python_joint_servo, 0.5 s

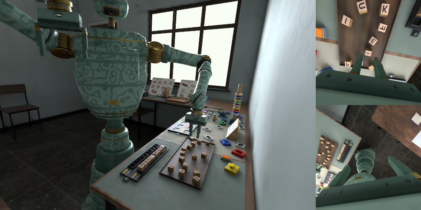R joints 124 39 -95 113 -102 115 -144, 385 -147 469, 0 0 -100, 0 -100 0, 110. L joints 52 84 -95 114 78 -59 9, 273 430 75, -1 0 -100, -73 -69 1, 31. Torso joints 383. Base. Camera 965 6 437, -93 27 -24, 27 96 4
right.servo_j([2.163, 0.680, -1.659, 1.974, -1.778, 2.000, -2.511])
right.gripper.move(0.110)
left.servo_j([0.911, 1.458, -1.650, 1.983, 1.367, -1.035, 0.165])
left.gripper.move(0.031)
torso.move(0.383)
base.move(0.000, 0.000, 0.000)

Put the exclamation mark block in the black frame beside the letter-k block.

right.servo_j([2.160, 0.681, -1.660, 1.976, -1.779, 1.998, -2.510])
left.servo_j([0.921, 1.372, -1.745, 1.877, 1.300, -0.935, 0.161])
torso.move(0.385)
